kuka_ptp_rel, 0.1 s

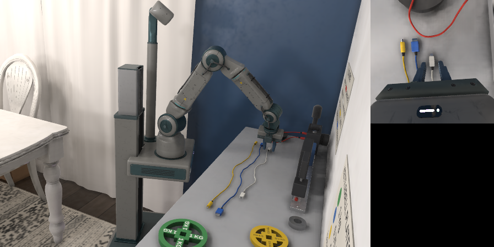R joints 22 24 14 111 28 45 -99, 545 9 21, 14 40 -91, 94 -34 -1, 32. Torso joints 377. Base. Camera 231 -1399 599, -7 94 -33, 99 10 6

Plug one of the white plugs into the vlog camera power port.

PTP_REL {A1 -0.16, A2 0.24, A3 0.04, A4 -0.04, A5 0.01, A6 -0.25, A7 0.08}
